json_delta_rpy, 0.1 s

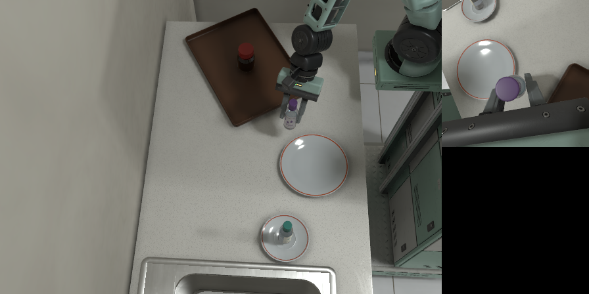R 542 61 127, 16 49 -85, 95 -30 0, 33. Camera 626 683 1285, 8 -41 -91, -100 -6 -6

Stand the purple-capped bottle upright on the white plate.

{"arm": {"position": {"x": -12.7, "y": 14.5, "z": -4.3}, "rotation": {"roll": -0.1, "pitch": -0.2, "yaw": 3.8}, "grip": 0.26}}
